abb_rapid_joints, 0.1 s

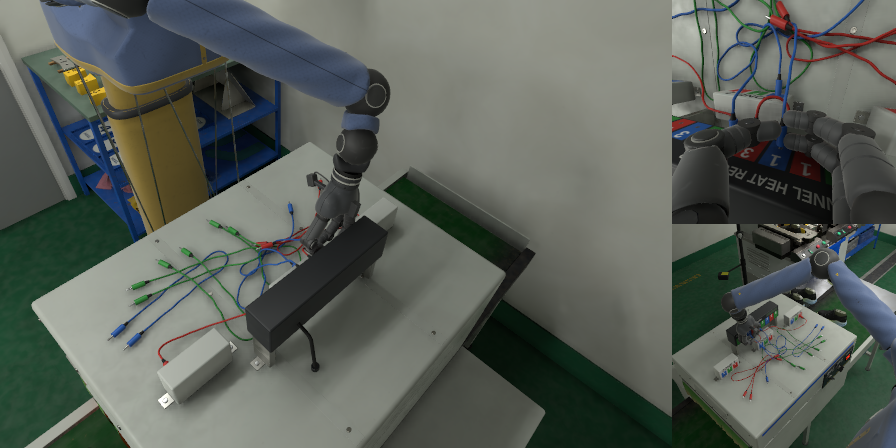R joints 111 13 -130 78 -74 19 58, 903 -171 103, 0 -27 -96, -2 96 -27, 2, tips 0 -15 160, 15 8 161, -15 11 161. Torso joints 933. Base. Camera 1302 -660 887, -41 54 -74, 73 68 9
MoveAbsJ [111.4,12.9,-130.3,78.3,-74.4,19.3,58.0], vmax, fine, tool0;
g_MoveTo 1.7;
Set_thumb [0.0,-14.8,159.5];
Set_index [15.2,8.1,161.2];
Set_middle [-15.2,10.6,161.3];
Set_torso [933.2];
Set_base [0.0,0.0,0.0];

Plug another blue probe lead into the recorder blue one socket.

MoveAbsJ [111.1,12.4,-130.5,76.8,-74.4,19.7,57.0], vmax, fine, tool0;
g_MoveTo 0.0;
Set_thumb [0.0,6.0,145.3];
Set_index [15.2,-8.9,149.8];
Set_middle [-15.2,-8.4,150.1];
